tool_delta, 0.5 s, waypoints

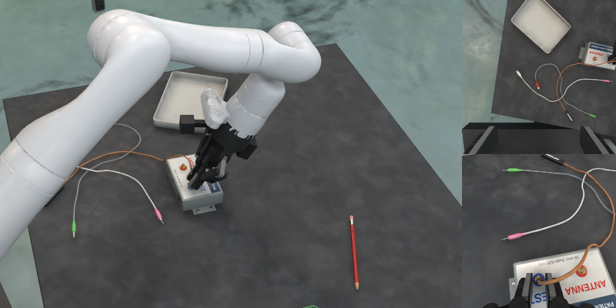R -24 993 1037, -50 87 -7, -14 -1 99, 15. L -229 723 1221, 0 100 0, 51 0 -86, 85. Camera 1903, 3 67 74, 100 -4 0

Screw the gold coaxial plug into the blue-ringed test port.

R500501501502500498491
